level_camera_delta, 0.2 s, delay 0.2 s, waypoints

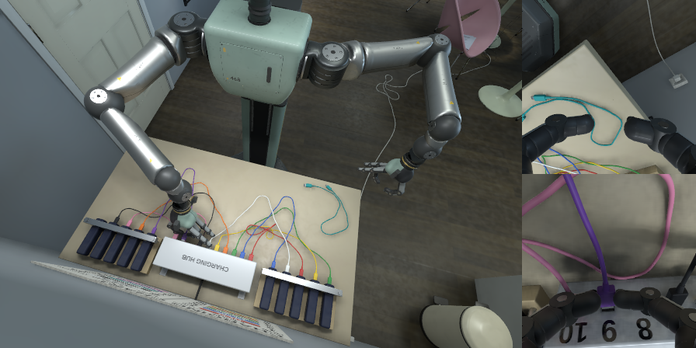R -245 926 214, -8 92 -39, 98 -1 -22, 10, tips 0 -16 129, 23 98 133, 0 11 131, -23 103 128. L 507 829 387, -19 97 -15, 59 -1 -81, 25, tips 0 22 129, 23 -103 129, 0 -20 131, -23 -100 131. Base. Camera 966, 4 89 46, 100 -5 0

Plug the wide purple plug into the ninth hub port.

R495498482500498500490t500518487i500499501m500475480r500500500 L500501499500500500501t500501500i500500500m500500500r500497497 B500500500
